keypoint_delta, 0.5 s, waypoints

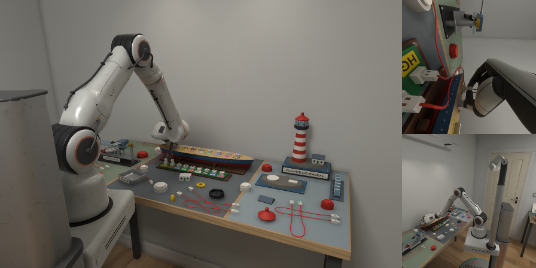R -171 455 1392, 24 54 81, -89 -22 41, 0, tips 22 54 153, 26 80 156, 9 64 89, -14 61 79, -31 60 72. Base. Camera 534, -1 29 96, 100 2 0

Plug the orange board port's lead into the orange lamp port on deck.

R499512499501500500501500500t507524488i506476484m500500500r500500500l501500500 B500500500
